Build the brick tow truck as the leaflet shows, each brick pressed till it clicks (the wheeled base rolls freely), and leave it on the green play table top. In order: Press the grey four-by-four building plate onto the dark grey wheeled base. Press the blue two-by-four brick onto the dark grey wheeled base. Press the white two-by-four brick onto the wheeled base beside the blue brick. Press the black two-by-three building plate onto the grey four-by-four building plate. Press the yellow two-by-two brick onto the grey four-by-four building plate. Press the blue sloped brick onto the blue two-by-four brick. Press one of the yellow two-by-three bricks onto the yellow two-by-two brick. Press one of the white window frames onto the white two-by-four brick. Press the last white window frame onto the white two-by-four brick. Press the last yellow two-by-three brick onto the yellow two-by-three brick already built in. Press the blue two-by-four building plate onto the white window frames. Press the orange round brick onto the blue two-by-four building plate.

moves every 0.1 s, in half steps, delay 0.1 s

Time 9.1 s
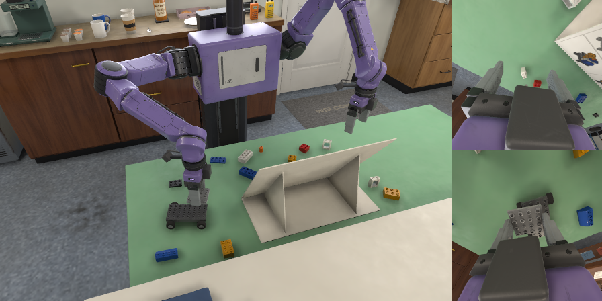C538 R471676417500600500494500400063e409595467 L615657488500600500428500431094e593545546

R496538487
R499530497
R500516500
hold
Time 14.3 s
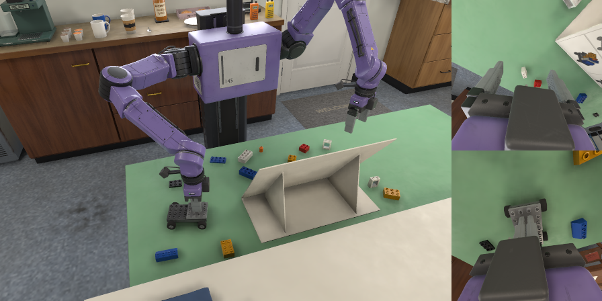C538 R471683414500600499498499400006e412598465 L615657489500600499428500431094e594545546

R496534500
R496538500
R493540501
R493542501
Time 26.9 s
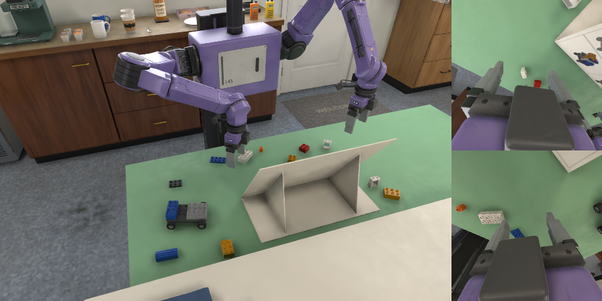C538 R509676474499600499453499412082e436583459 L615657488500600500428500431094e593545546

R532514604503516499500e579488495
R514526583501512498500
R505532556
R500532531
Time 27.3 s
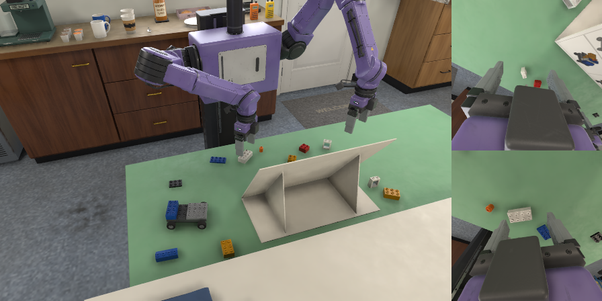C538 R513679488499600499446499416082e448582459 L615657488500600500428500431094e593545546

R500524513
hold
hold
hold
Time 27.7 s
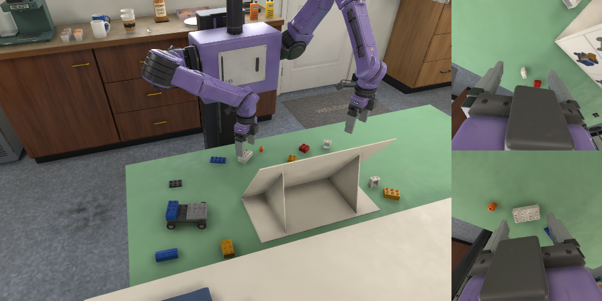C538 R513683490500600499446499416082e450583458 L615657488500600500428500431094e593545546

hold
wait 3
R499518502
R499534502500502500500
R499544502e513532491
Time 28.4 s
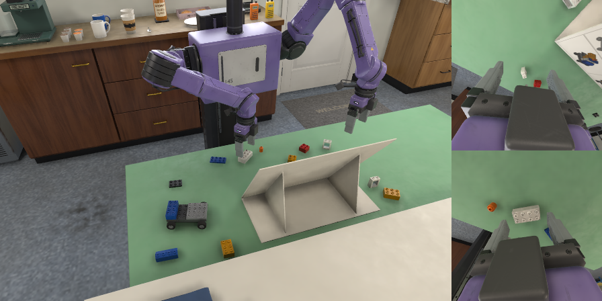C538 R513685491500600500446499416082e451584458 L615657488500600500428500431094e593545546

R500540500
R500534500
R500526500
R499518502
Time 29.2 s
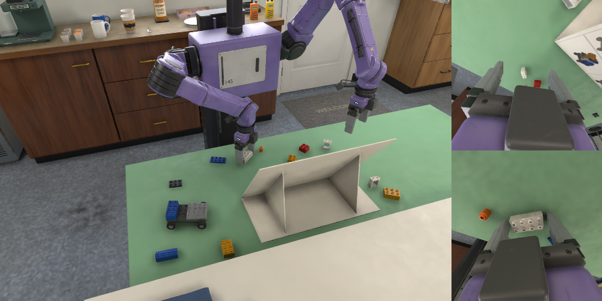C538 R513693491500600500445500416063e454590456 L615657488500600500428500431094e593545546

hold
hold
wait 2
R500474500
R501446498
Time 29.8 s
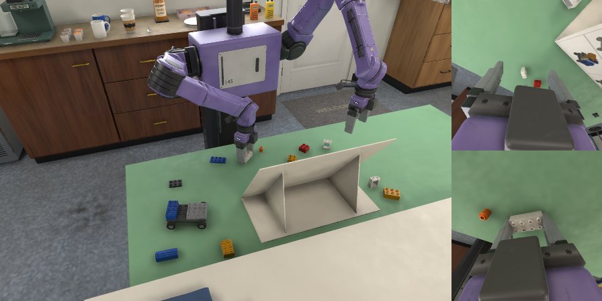C538 R513691491500600500445500416063e454589457 L615657488500600500428500431094e593545546

R506412483500498500500e460448513
R507398465502496501500e445452515
R495416426502490501500e425474511
R477448392502482501500e409500507
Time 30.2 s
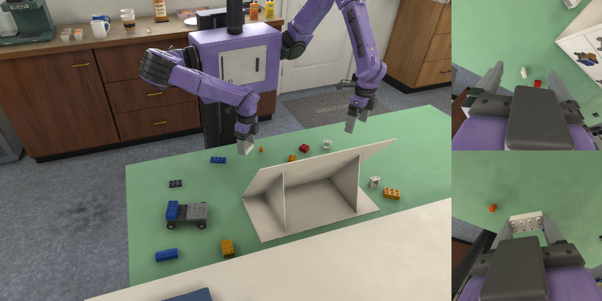C538 R514677485500600500447500415063e445581459 L615657488500600500428500431094e594545546

R448474373500476500500e392520510
R425486370500474500500e384528517
R409488375499474502500e382530525
R402488380499474502500e387532532
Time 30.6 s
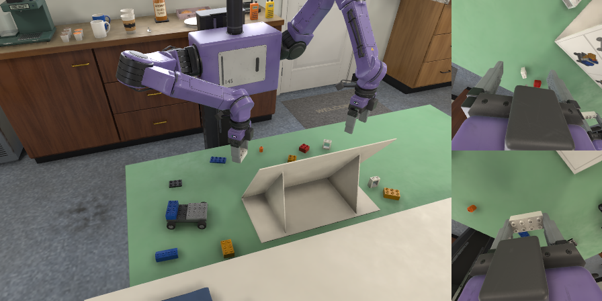C538 R501673462501600501462501408063e426585462 L615657488500600500428500431094e594545546

R398490383499474502500e398534538
R395490384499474502500e410534540
R395490384499474502500e422532539
R395490384499474502500e437528535
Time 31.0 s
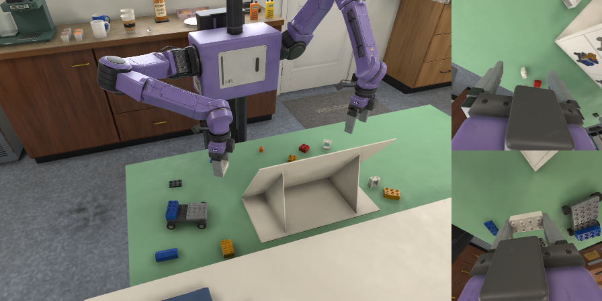C538 R484671442501600501476501403063e409591468 L615657488500600500428500431094e594545546

R398490387499474502500e451524529
R402490392499476502500e467522521
R411490401499478502500
R419494412499480502500
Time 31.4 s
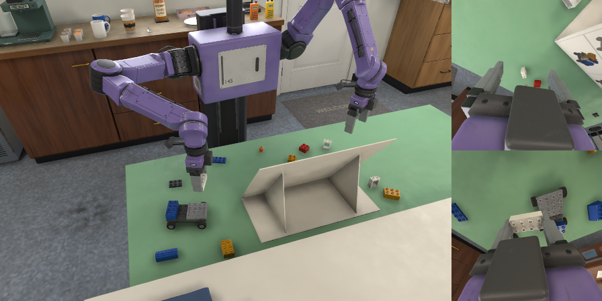C538 R468669424500600501490501401063e402595472 L615657488500600500428500431094e594545546

R434506426499482502500
R447520441497486501500
R465534462
R481540479
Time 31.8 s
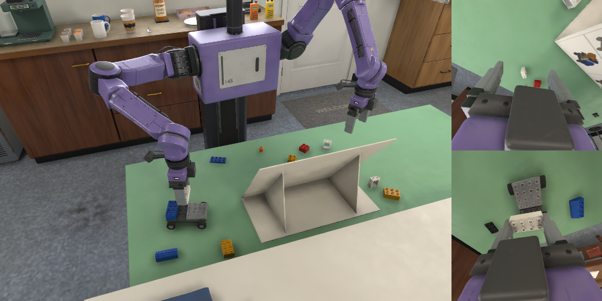C538 R460672416500600500497500400063e402597473 L615657488500600500428500431094e594545546

R493536492500498500500
R497528496
hold
R500506500
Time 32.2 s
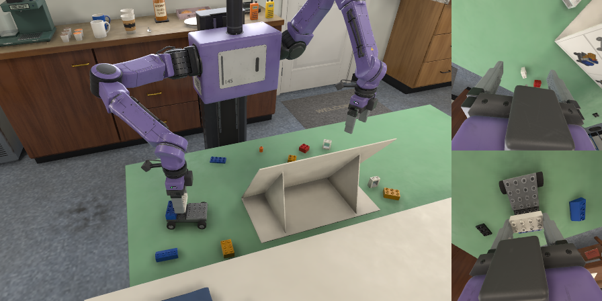C538 R459677414500600500498500400063e403598472 L615657488500600500428500431094e593545546

hold
hold
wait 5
R500508500
R500516500498500499500
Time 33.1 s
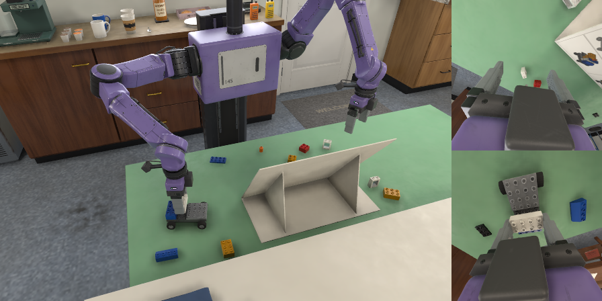C538 R459677415500600500498500400063e403598472 L615657488500600500428500431094e594545546

R500522500
R500522500
R497518501
R497516501
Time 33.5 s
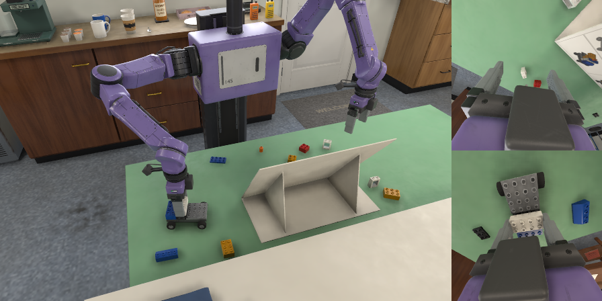C538 R459681415500600500498500400063e403599471 L615657488500600500428500431094e594545546

R497514501
R498512499
R500510500
R500510500
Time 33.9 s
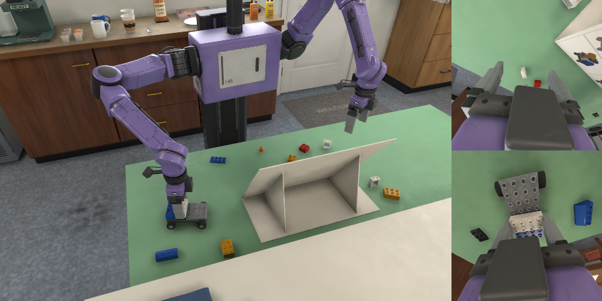C538 R458683415500600500498500400063e403599471 L615657488500600500428500431094e594545546

R500512500
R500514500
R500518500
R497522501502500501500e501510498
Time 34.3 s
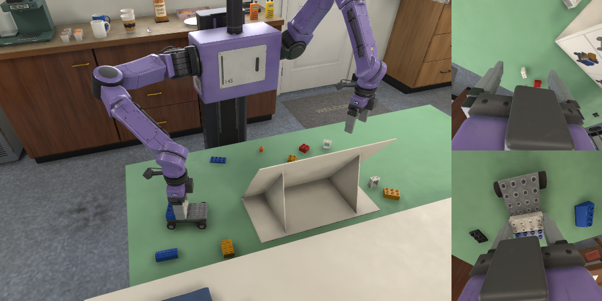C538 R459684415501600499498499400063e403600471 L615657489500600500428500431094e594545546

R497528501e505516494
R496532500
R496530500503500499500
R494526499505500498500
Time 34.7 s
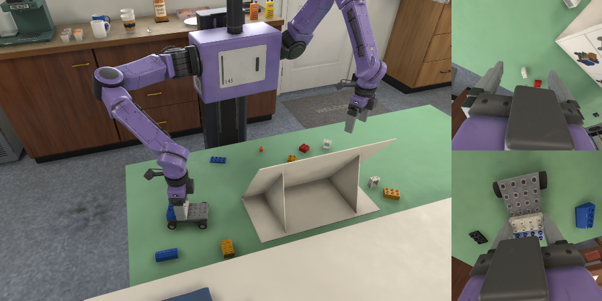C538 R459685415501600499499499400063e404601470 L615657489500600499428500431094e594545546

R496516500503500499500
R496506500500500500500
R496504500
hold
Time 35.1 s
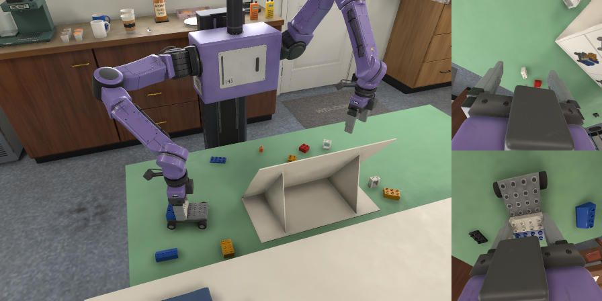C538 R458685415501600500499500400063e403601471 L615657488500600500428500431094e593545546

hold
R500504500499500502500
hold
hold
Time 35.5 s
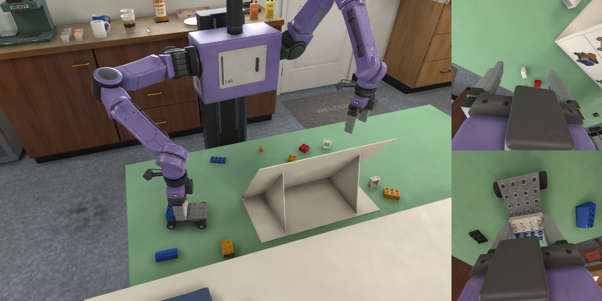C538 R458685415501600500499500400063e403601471 L615657488500600500428500431094e593545546

hold
R500500500500500500500
hold
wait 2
R500500500500500500514
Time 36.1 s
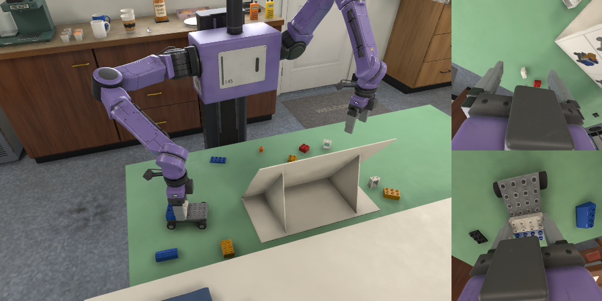C538 R458685415501600500499500400063e403601471 L615657488500600500428500431094e593545546

R500500500500500500510
hold
hold
R500492500
R500470500499500502500
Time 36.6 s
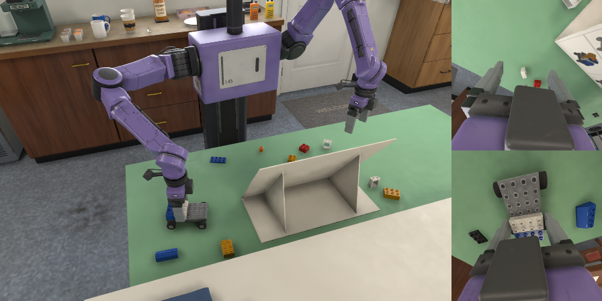C538 R458685415501600500499500400073e403601471 L615657488500600500428500431094e593545546

R494448512499498502500
R484432541499496502500
R471436575500492500496
R459456607502488501500
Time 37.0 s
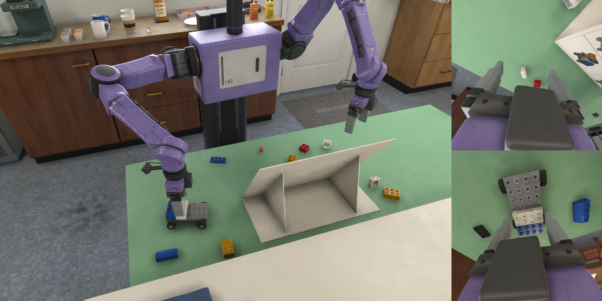C538 R457677418500600499500499400073e397599476 L615657488500600500428500431094e593545546

R453480628502486501493
R451496637502484501500
R453504633502486501493
R458516618502486501500
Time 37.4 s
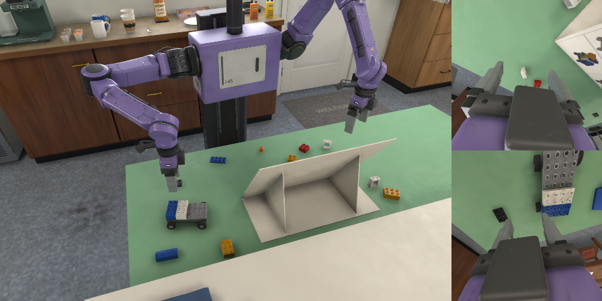C538 R449673439500600499508499400055e384609495 L615657488500600500428500431094e594545546

R467530595502490501495e469556592
R477546562
R487552534502496501500
R495546513502498501500
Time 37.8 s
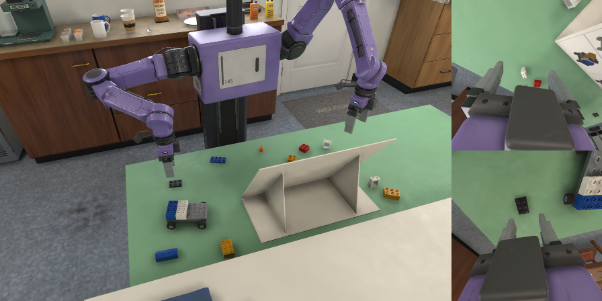C538 R444678454500600499513499401050e380616508 L615657488500600500428500431094e593545546

R498532504
hold
R500506500
hold
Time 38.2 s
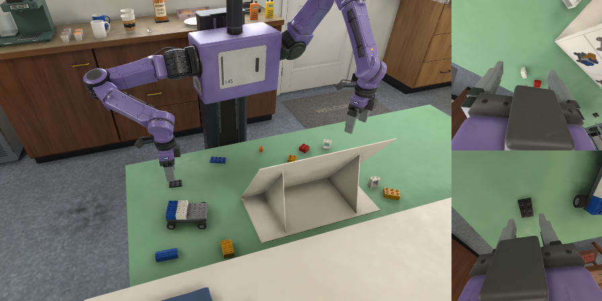C538 R444683455500600500514500401050e380616507 L615657488500600500428500431094e593545546

hold
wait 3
R500520500
R500538500
R500550500
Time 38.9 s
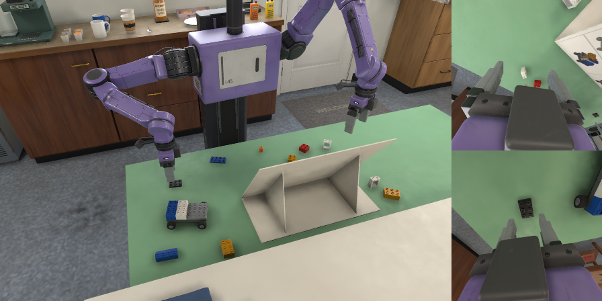C538 R444685455500600500514500401050e380616507 L615657488500600500428500431094e593545546

R501548498
R501540498
R500530500
R500518500
